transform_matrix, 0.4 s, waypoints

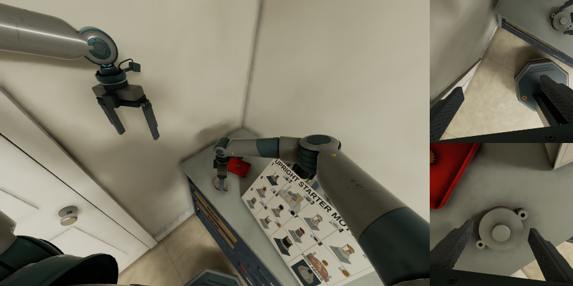R 586 79 907, 0 0 -100, -99 -14 0, 92. L 469 372 1290, 0 0 -100, 0 -100 0, 128. Base. Camera 137 20 1609, 72 16 -68, 21 -98 0
right matrix: 0.137 -0.991 -0.001 0.586 -0.991 -0.137 -0.003 0.079 0.002 0.001 -1.000 0.907; gripper: 0.092
left matrix: 1.000 0.000 -0.001 0.469 0.000 -1.000 -0.002 0.372 -0.001 0.002 -1.000 1.290; gripper: 0.128
base: 0.000 0.000 0.000

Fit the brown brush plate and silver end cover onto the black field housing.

right matrix: 0.138 -0.990 0.002 0.586 -0.990 -0.138 -0.002 0.082 0.002 -0.001 -1.000 0.875
left matrix: 1.000 0.000 -0.001 0.469 0.000 -1.000 -0.001 0.372 -0.001 0.001 -1.000 1.289
